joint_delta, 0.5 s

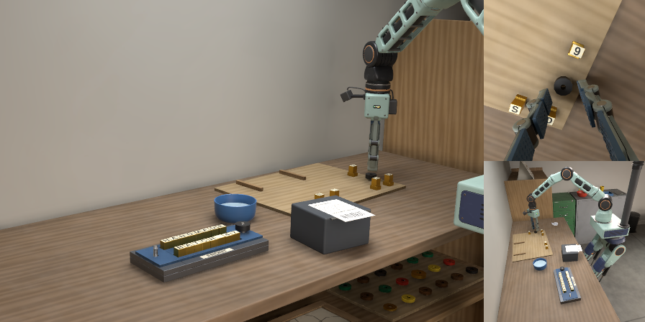R joints 25 51 7 77 -7 52 -57, 588 -214 862, 0 -1 -100, 65 -76 1, 42. Torso joints 354. Base. Camera -522 1166 1298, 74 -62 -25, -64 -77 2

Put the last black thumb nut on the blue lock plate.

R512521524502472480407477 B500500500
